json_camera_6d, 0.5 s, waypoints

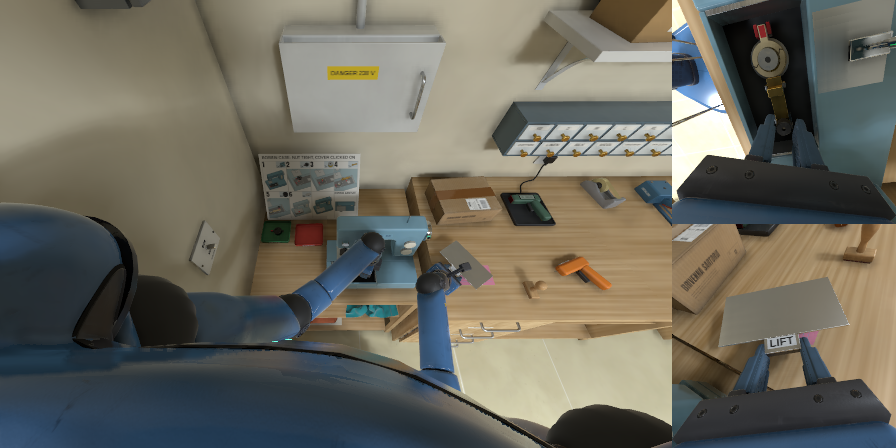R 413 178 861, 64 1 76, 54 71 -46, 44. L 113 182 928, 0 54 84, 37 -78 50, 27. Base. Head 15 57. Camera 1744, 0 -54 -84
{"right": {"position": [0.413, 0.178, 0.861], "rotation": [0.544, -0.706, -0.453, 0.537, 0.708, -0.458], "gripper": 0.044}, "left": {"position": [0.113, 0.182, 0.928], "rotation": [-0.930, -0.308, 0.200, 0.367, -0.784, 0.501], "gripper": 0.027}, "base": [0.000, 0.000, 0.000], "head": [0.256, 1.002]}

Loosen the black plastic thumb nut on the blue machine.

{"right": {"position": [0.413, 0.178, 0.860], "rotation": [0.542, -0.706, -0.456, 0.537, 0.708, -0.458], "gripper": 0.034}, "left": {"position": [0.113, 0.182, 0.928], "rotation": [-0.864, 0.425, -0.270, -0.504, -0.728, 0.464], "gripper": 0.011}, "base": [0.000, 0.000, 0.000], "head": [0.254, 1.001]}
